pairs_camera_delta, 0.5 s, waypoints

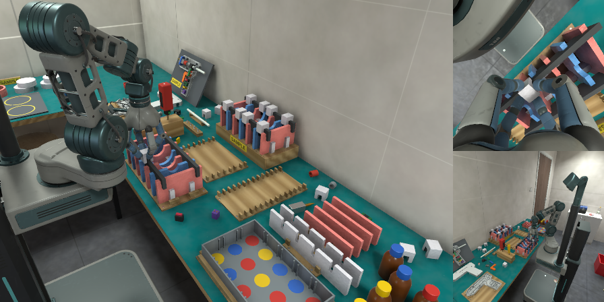R -255 -1 1064, -1 86 51, 83 -28 49, 30, tips 0 -25 157, 25 0 157, 0 24 157, -24 0 157. Base. Camera 699, 1 -85 -53

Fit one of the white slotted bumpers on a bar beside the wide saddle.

position x=+0 y=+13 z=+7 rotation rx=+0.1 ry=+0.1 rz=+0.0 grip=-3 thumb thumb_x=+0 thumb_y=+1 thumb_z=-1 index index_x=+0 index_y=+0 index_z=+0 middle middle_x=+1 middle_y=-1 middle_z=+0 ring ring_x=-1 ring_y=+0 ring_z=+0 | base forward=+0 left=+0 turn_left=+0.0
